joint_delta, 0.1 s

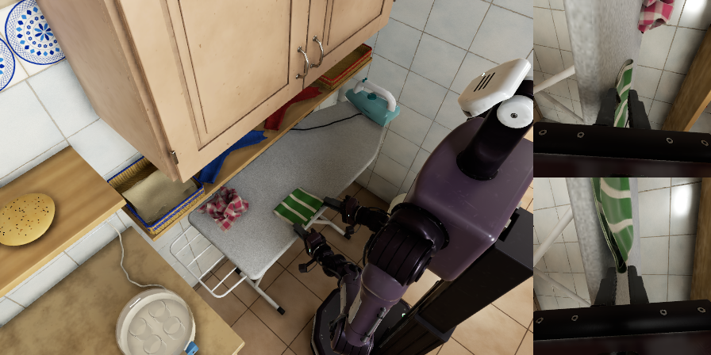R joints -11 20 -60 79 54 5 -60, 406 -91 905, 96 10 -26, 26 -1 97, 15. L joints -6 24 -64 79 49 4 -56, 420 77 905, 94 -22 -25, 26 -1 97, 15. Torso joints 944. Base. Camera 51 623 2140, 40 -42 -81, -74 -67 -2

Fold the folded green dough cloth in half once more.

R490506498506506506501500 L496518505509497503510500 B500500500
